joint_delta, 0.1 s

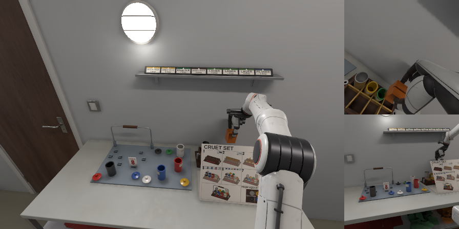R joints 16 38 63 0 53 -39, 826 -153 231, -2 -1 -100, 100 4 -2, 29, tips 22 32 176, 22 100 178, 9 64 89, -14 61 79, -31 59 72. Torso joints 572. Base. Camera 33 163 785, 87 7 -49, 8 -100 0

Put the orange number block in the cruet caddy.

R518529487522482476485t502517497i502483496m500500500r500501499l501500501 B500500500
